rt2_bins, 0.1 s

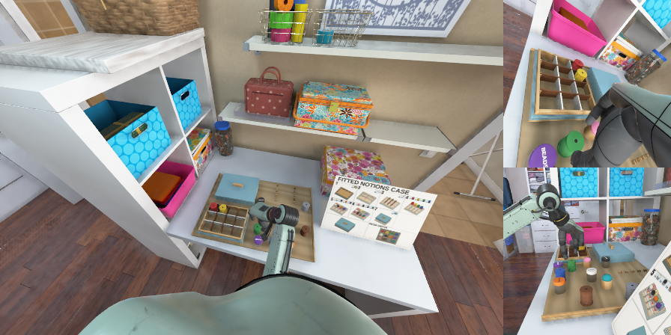R 430 220 96, 0 0 -100, 29 96 0, 33, tips 19 20 148, 19 92 150, 8 52 89, -13 49 80. Base. Head 33 46. Camera 98 43 877, 59 37 -72, 54 -84 0

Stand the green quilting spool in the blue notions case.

0 128 128 122 128 128 128 185 128 129 128 128 127 128 128 128 128 128 128 128 128 128 128 128 128
